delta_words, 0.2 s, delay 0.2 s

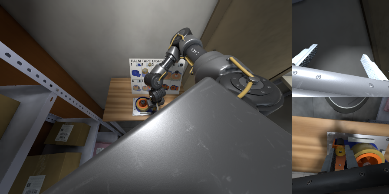R 62 666 290, 0 100 0, -95 0 -33, 24. L -4 -270 394, 46 2 89, 71 60 -38, 110. Base. Head -36 60. Camera 749, 0 87 50, 100 0 0

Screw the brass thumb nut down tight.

R right 0 cw 39 close 23 L right 0 B500500500
